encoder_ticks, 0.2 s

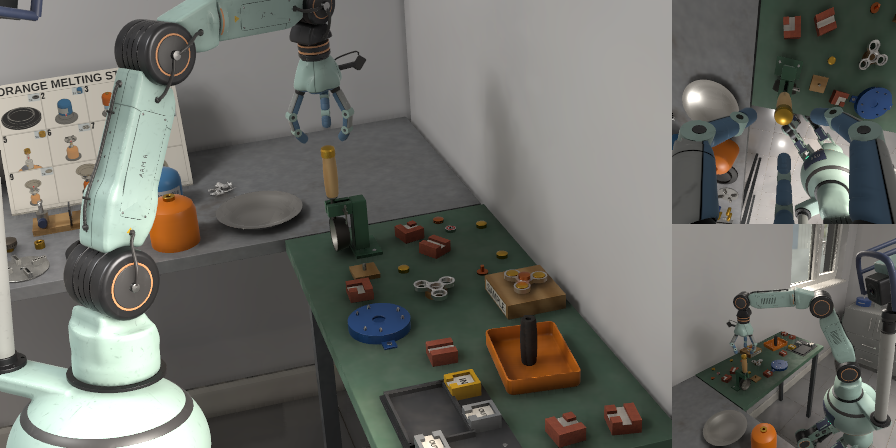R joints 19 11 76 4 81 141, 471 -149 270, 3 -1 -100, -94 -35 -3, 69, tips 0 -43 147, 37 21 147, -37 21 147. Torso joints 148. Base. Camera -1299 -1098 1050, 79 42 -44, 43 -90 -9
2265,2169,2910,2092,2968,3647,69,0,-43,147,37,21,147,-37,21,147,148,0,0,2048

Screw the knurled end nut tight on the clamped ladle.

2270,2069,3028,2097,2870,3601,70,0,-43,147,37,21,147,-37,22,146,148,0,0,2048
